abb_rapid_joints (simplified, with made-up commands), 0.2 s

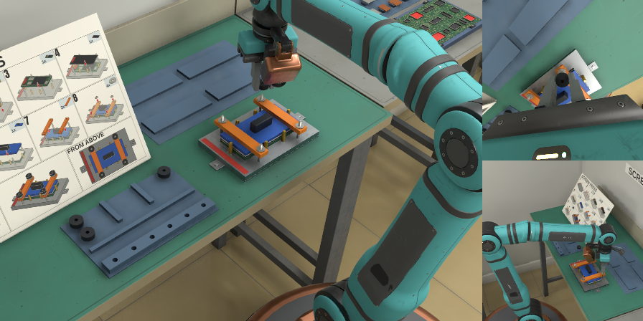R joints 5 -18 118 0 80 -167, 467 -38 87, 0 0 -100, -31 -95 0, 23. Camera -451 742 984, 57 -46 -68, -58 -81 6
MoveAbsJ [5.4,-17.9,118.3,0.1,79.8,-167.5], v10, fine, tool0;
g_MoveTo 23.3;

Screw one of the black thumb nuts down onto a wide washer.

MoveAbsJ [5.3,-17.9,119.7,0.1,78.3,-167.4], v60, fine, tool0;
g_MoveTo 17.1;
